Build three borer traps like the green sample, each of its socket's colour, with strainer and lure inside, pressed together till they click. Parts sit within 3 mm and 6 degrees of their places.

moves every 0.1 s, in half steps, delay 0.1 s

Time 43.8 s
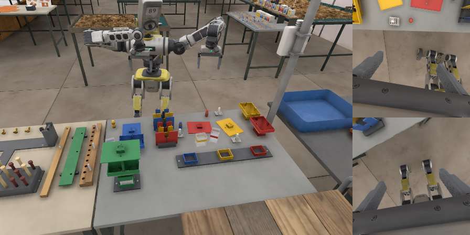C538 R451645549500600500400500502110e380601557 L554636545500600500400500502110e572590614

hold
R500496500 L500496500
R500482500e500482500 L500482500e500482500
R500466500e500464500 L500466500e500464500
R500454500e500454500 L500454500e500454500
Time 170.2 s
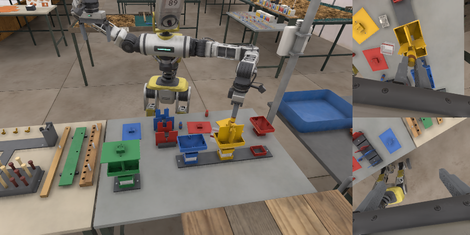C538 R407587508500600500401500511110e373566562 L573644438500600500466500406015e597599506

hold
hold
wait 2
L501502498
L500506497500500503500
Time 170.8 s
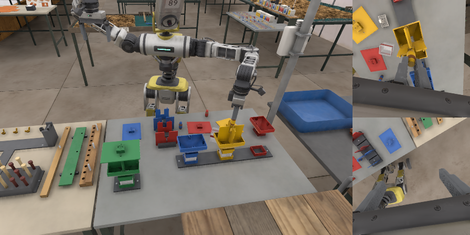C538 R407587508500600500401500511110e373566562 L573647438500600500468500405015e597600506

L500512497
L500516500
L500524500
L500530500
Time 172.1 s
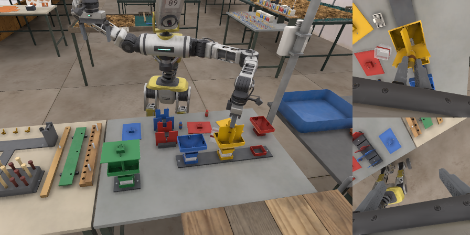C538 R407587508500600500401500511110e373566562 L573658438499600500468500405015e598604506

hold
hold
hold
L500498500
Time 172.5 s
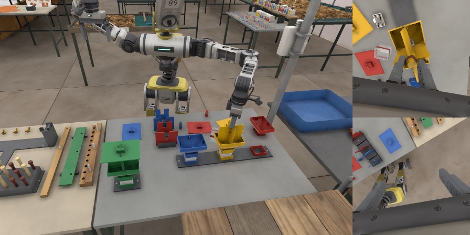C538 R407587508500600500401500511110e373566562 L573658438499600500468500405028e598604506

hold
L500498500
L500498500
L499494502
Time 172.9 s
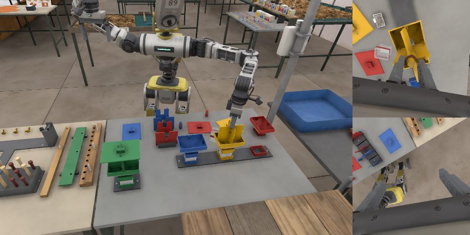C538 R407587508500600500401500511110e373566562 L573658438499600500468500405028e598604506

L498476506
L497458513500500497500e505478509
L491458531
L484470551500502500500
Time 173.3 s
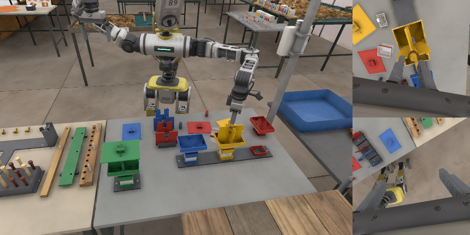C538 R407587508500600500401500511110e373566562 L573652440500600500468500405028e599602507

L480496565
L478520574
L478550574
L477572568
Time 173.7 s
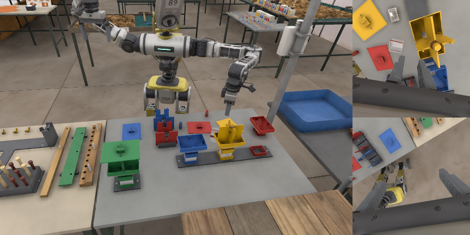C538 R407587508500600500401500511110e373566562 L568653455500600499467499406028e605602515

L481584561
L482584552
L487568540
L491548528
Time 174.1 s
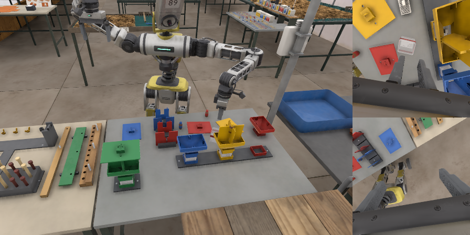C538 R407587508500600500401500511110e373566562 L564670467500600500467500406028e610608522

L496526515
L499508504500502500500
hold
hold
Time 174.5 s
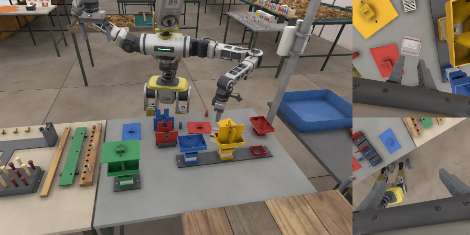C538 R407587508500600500401500511110e373566562 L564675470500600500466500406028e611610524

L500518497500500500540
L500536497500500500540e498502493
L500544500502500501529e496502489
L500542500
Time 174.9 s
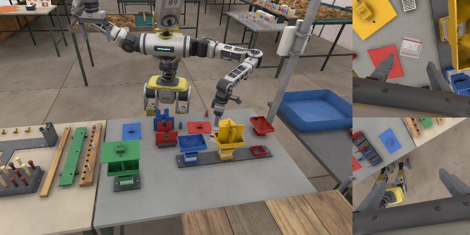C538 R407587508500600500401500511110e373566562 L563680470500600500466500406068e610610523

L500542500
L500542500
L500544500
L500544500
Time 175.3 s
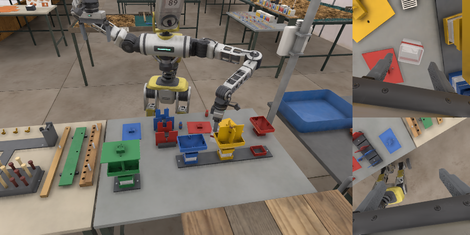C538 R407587508500600500401500511110e373566562 L563689470500600500466500406075e609612521

L500544500
L500546500
L500540500
L500528500
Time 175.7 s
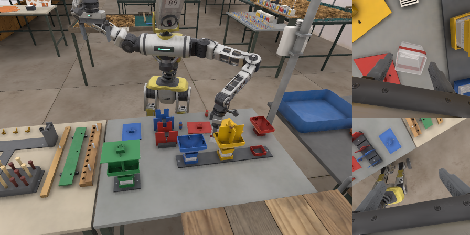C538 R407587508500600500401500511110e373566562 L564699470500600501466500406075e608615519

L500514500
hold
hold
hold
L500500500500498500479
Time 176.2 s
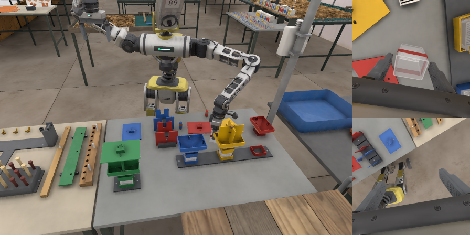C538 R407587508500600500401500511110e373566562 L564702470500600500466500406075e607616518

hold
hold
hold
hold
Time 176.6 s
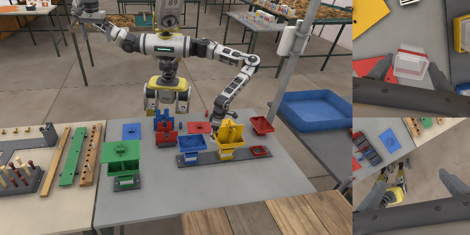C538 R407587508500600500401500511110e373566562 L564702470500600500467500406075e607616518

hold
hold
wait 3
L500476500498500499500
L501452498498502499500
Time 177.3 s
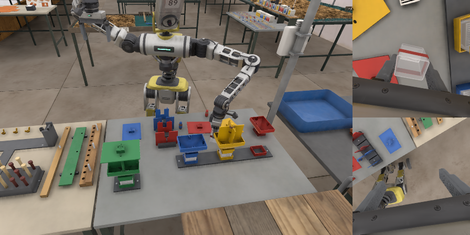C538 R407587508500600500401500511110e373566562 L564702470500600500467500406056e607616518

L507428498500504500500
L514410495500506500500
L523400490500512500500
Re500500500 L534400486500518500500e511472521
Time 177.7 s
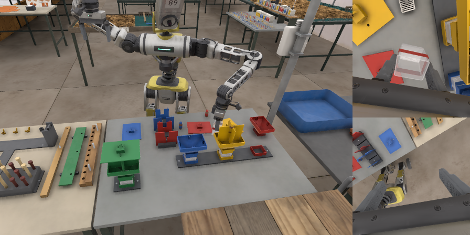C538 R407587508500600500401500511110e373566562 L566685469500600499463499407056e610612522

L543404483500522500500
L548408481500526500500
L557418478501532498500
L568434471501536498500
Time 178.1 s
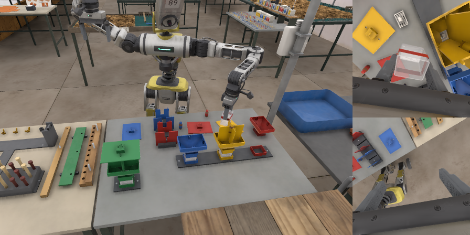C538 R407587508500600500401500511110e373566562 L575664465500600499447499415056e612607527

L576460468500540500500
L581488467500544500500
L587516466501546498500
L587540463500546497500
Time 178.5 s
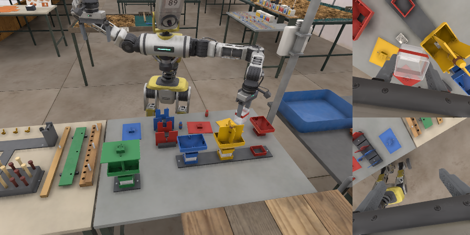C538 R407587508500600500401500511110e373566562 L592657458499600500424499435056e612606528

L580562466498542499500
L572576470498540499500e487510477
L564586473498536499500e486512469
L558588474498532499500
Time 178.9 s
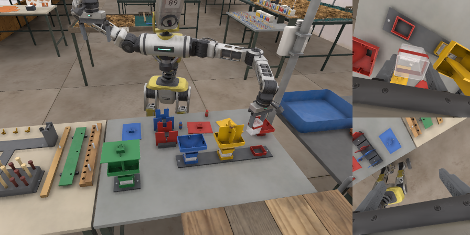C538 R407587508500600500401500511110e373566562 L609671451500600500408500462056e611608524

L550586478498526499500
L542580482498522499500
L527564488498516499500
L512544494
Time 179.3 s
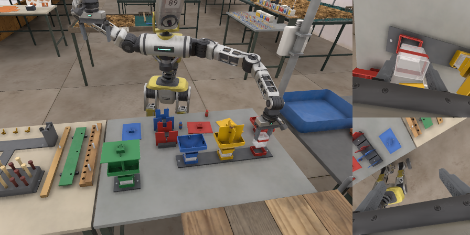C538 R407587508500600500401500511110e373566562 L619689447500600500402500479056e606614516

L504522498500502500500
L501508498501502498500
hold
hold
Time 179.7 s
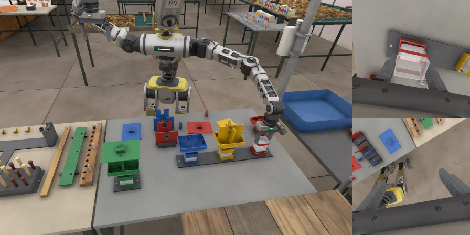C538 R407587508500600500401500511110e373566562 L620693446500600500402500482056e604617513

L499502502
L500504503499502502500
L502510501
L500516500500500500500
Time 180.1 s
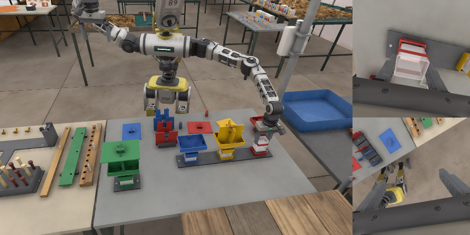C538 R407587508500600500401500511110e373566562 L620694446500600499401500483056e604617513

L497522500
L500524500
L500520500
L500516500
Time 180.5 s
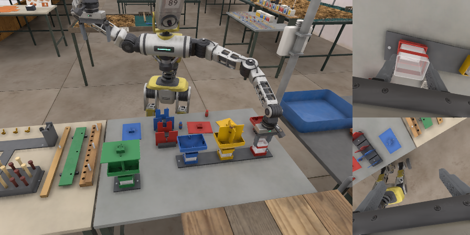C538 R407587508500600500401500511110e373566562 L620698446500600500402500483056e603619512

L500510500
hold
L500500500
hold
L500498500500500500514
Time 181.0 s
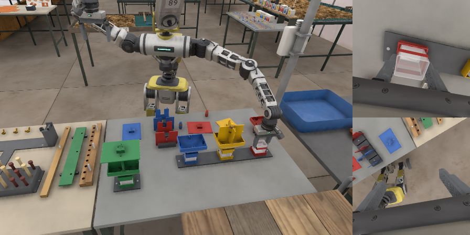C538 R407587508500600500401500511110e373566562 L620700446500600500402500483056e603620512

hold
hold
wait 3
L500498500
L500496500
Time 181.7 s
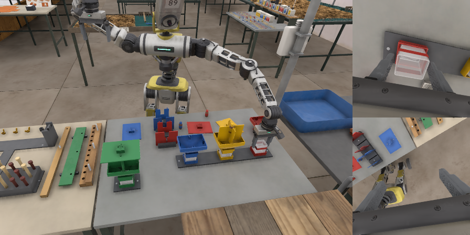C538 R407587508500600500401500511110e373566562 L620700446500600500402500483070e603620512

L500492500
L500472500
L498450503
L485430513500502500500
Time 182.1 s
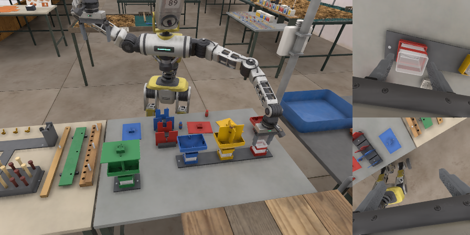C538 R407587508500600500401500511110e373566562 L620695446500600500402500483070e603619513

L468422525e533458546
L452426539500504500500
L441440550502506501500
L440464552
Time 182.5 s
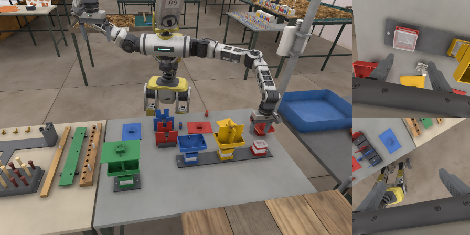C538 R407587508500600500401500511110e373566562 L612680453500600499401500485070e610611522

L441490550502504501500
L444522546502506501500
L450544542
L460548532500502500500
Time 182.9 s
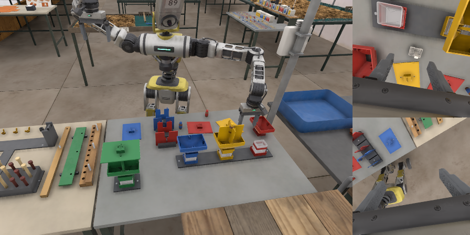C538 R407587508500600500401500511110e373566562 L600680463500600500401500489070e614610532

L473540522500502500500
L487524510
hold
hold
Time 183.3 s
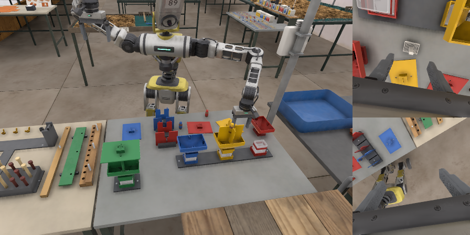C538 R407587508500600500401500511110e373566562 L595687467500600500401500490070e615611534

L500500500
L500502500500500500460
L499518502500500500460
L499536502500502500464
L499544502
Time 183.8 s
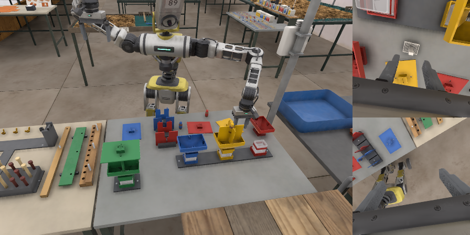C538 R407587508500600500401500511110e373566562 L595688468500600500401500490033e615612534

L500544500
L500542500
L500536500
L500528500
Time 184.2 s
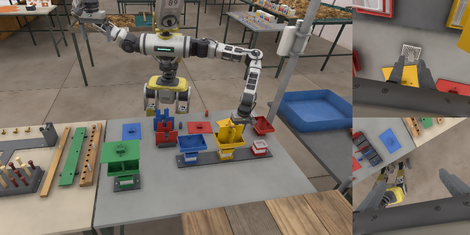C538 R407587508500600500401500511110e373566562 L595698468500600500400500490028e614614531

L500520500
L500510500
L500504500
hold
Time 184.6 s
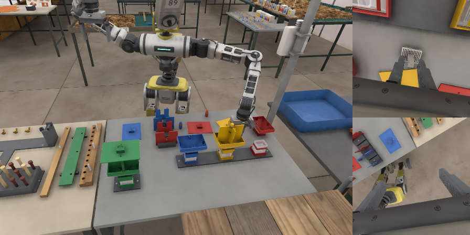C538 R407587508500600500401500511110e373566562 L595702468500600500400500490028e613615530

hold
L500500500500500500481
hold
hold
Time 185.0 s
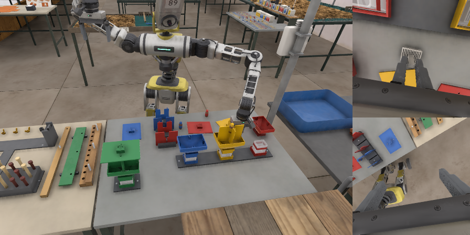C538 R407587508500600500401500511110e373566562 L595702468500600500400500490011e613615529

hold
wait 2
L500476500
L500450500
L506428495502498501500
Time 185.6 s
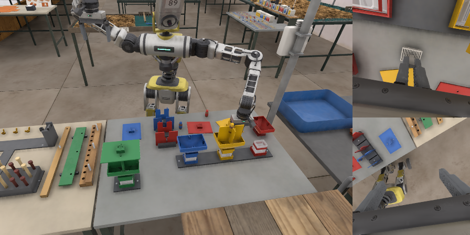C538 R407587508500600500401500511110e373566562 L595699468500600500400500491011e613614530

L517418488
L534418473500498500500
L550428458500496500500e497484485
L567450443500494500500e489488466
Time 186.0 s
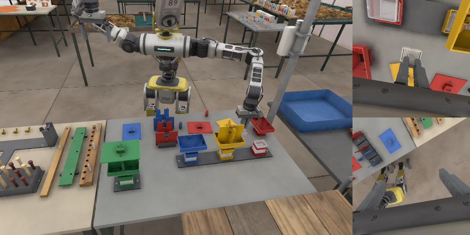C538 R407587508500600500401500511110e373566562 L600682463499600500401499489011e614612533

L576472438500492500500e481494450
L575492439500492500500e475498440
L564508446500494500500
L544522463
